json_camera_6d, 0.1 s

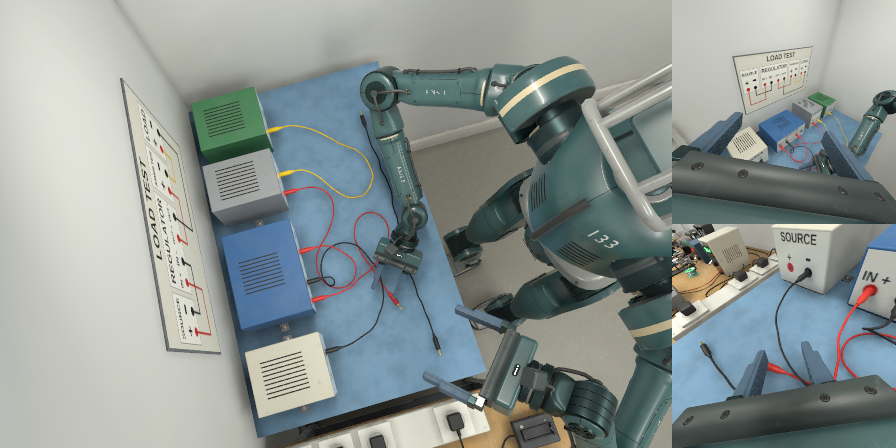R 125 163 1229, -29 89 35, -92 -36 13, 47. L 175 189 765, -83 -32 45, 50 -77 38, 110. Base. Camera 1291, -5 -28 -96
{"right": {"position": [0.125, 0.163, 1.229], "rotation": [-0.243, 0.283, -0.928, -0.925, -0.356, 0.134], "gripper": 0.047}, "left": {"position": [0.175, 0.189, 0.765], "rotation": [-0.226, -0.546, -0.807, 0.504, -0.774, 0.383], "gripper": 0.110}, "base": [0.000, 0.000, 0.000]}

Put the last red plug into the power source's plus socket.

{"right": {"position": [0.143, 0.161, 1.231], "rotation": [-0.176, 0.306, -0.936, -0.965, -0.240, 0.103], "gripper": 0.047}, "left": {"position": [0.175, 0.189, 0.765], "rotation": [-0.226, -0.546, -0.807, 0.504, -0.774, 0.383], "gripper": 0.110}, "base": [0.000, 0.000, 0.000]}
